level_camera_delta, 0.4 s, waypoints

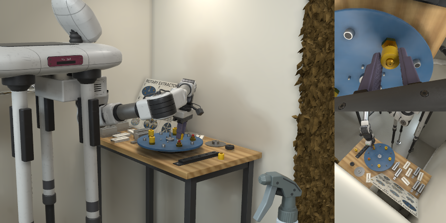R 64 498 1946, -13 99 6, -44 0 -90, 26. Base. Camera 595, 0 20 98, 100 -1 0

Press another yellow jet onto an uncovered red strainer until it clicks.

R500511501500500500474 B500500500
